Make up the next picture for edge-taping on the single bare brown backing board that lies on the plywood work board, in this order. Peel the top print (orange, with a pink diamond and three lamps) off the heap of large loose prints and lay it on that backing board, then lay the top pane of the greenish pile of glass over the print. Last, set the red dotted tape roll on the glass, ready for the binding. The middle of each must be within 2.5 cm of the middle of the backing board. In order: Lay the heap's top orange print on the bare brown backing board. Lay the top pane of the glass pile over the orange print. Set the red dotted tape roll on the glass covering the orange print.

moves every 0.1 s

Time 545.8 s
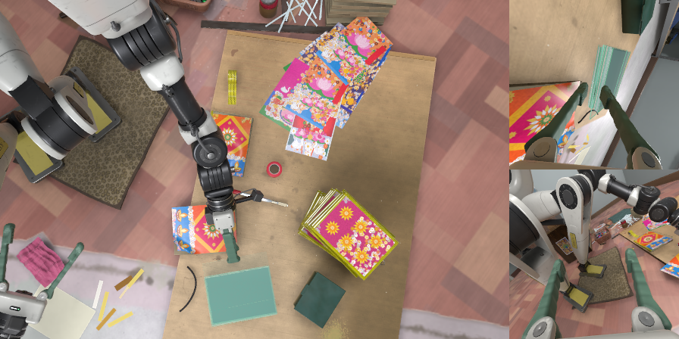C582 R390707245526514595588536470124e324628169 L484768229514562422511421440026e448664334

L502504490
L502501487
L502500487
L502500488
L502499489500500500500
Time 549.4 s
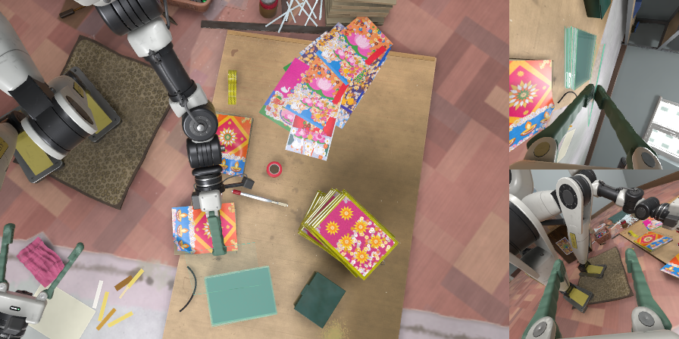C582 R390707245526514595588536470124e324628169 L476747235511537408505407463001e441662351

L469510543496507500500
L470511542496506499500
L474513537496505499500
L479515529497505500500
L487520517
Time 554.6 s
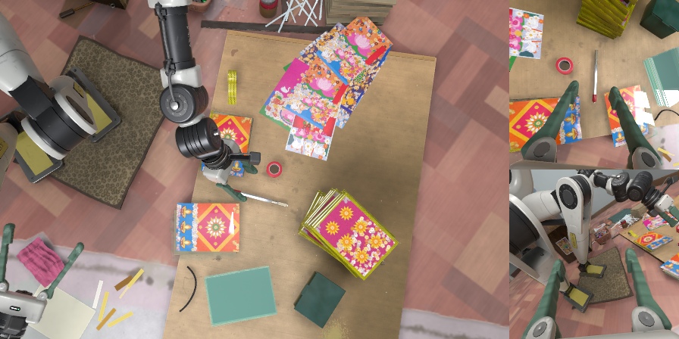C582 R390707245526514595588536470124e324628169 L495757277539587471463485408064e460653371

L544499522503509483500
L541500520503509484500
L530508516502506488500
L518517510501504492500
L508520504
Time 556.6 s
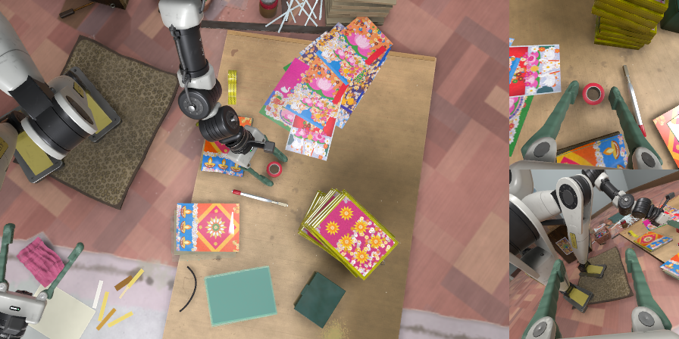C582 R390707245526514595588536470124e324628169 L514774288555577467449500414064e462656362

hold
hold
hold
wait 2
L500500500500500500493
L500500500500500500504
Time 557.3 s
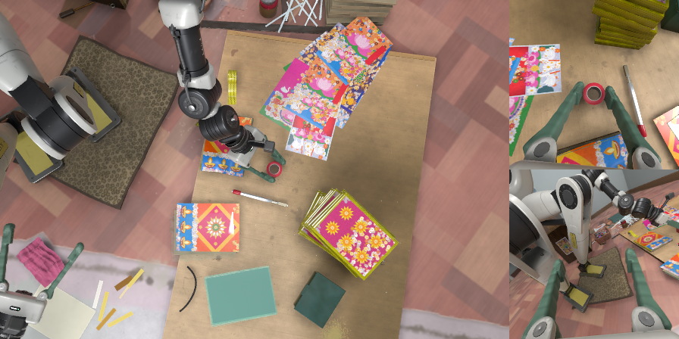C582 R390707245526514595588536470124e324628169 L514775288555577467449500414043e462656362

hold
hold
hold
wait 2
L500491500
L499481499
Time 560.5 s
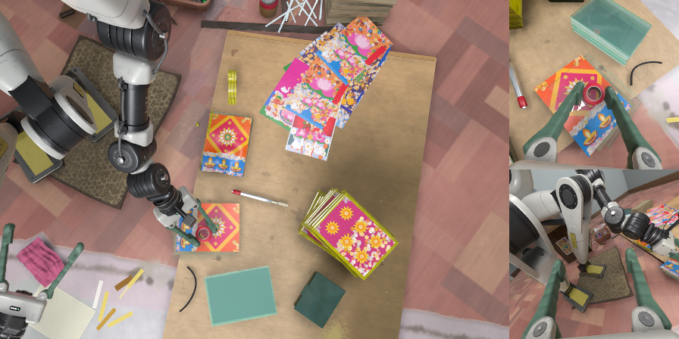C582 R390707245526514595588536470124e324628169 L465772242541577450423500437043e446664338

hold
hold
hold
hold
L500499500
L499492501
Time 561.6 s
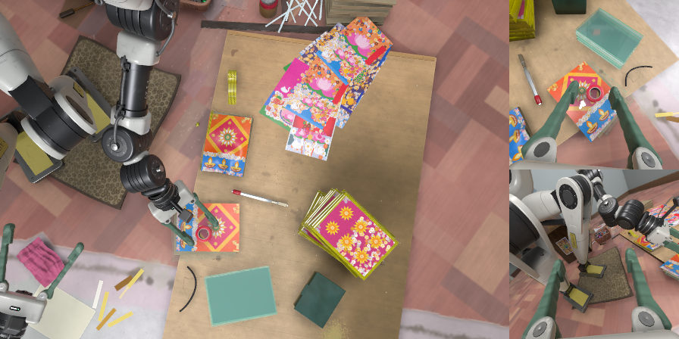C582 R390707245526514595588536470124e324628169 L465759246540577451422500437064e450662349

L531473519e523489532
L536474520
L533478519
L527482515
L519487510
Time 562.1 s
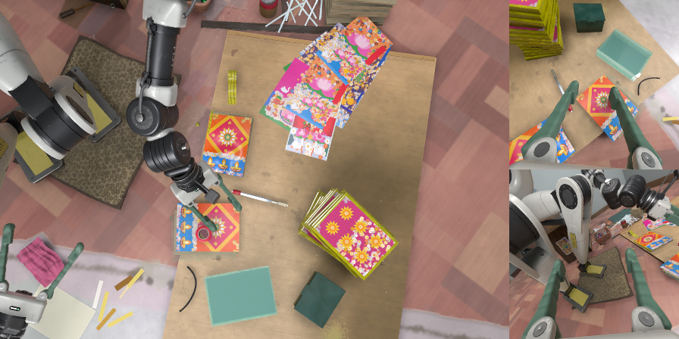C582 R390707245526514595588536470124e324628169 L481747256540577451422500437064e463655364

L513492506
L507496503
hold
hold
hold
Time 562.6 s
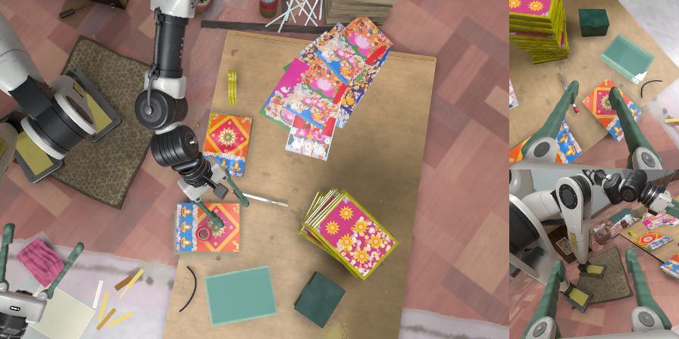C582 R390707245526514595588536470124e324628169 L485744257541577451423500437064e466654366

hold
hold
hold
hold
hold
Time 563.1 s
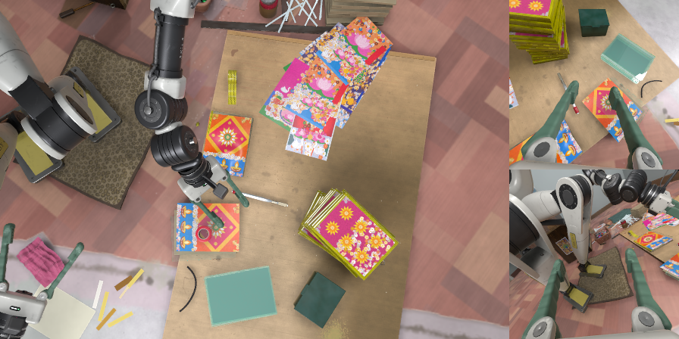C582 R390707245526514595588536470124e324628169 L485745257541577451423500437064e466654366

done
